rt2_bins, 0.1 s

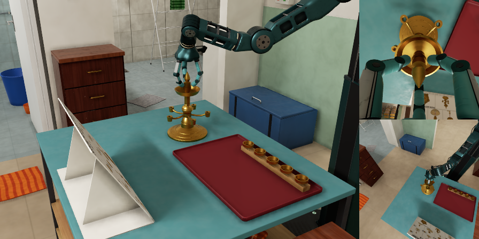R 634 -48 227, 0 1 -100, -8 100 1, 36, tips 0 -27 152, 23 13 152, -23 13 152. Base. Camera 809 1338 677, -9 -91 -40, -99 11 -1

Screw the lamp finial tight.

0 128 128 128 128 126 170 192 128 128 128 128 128 128 128 128 128 128 128 128
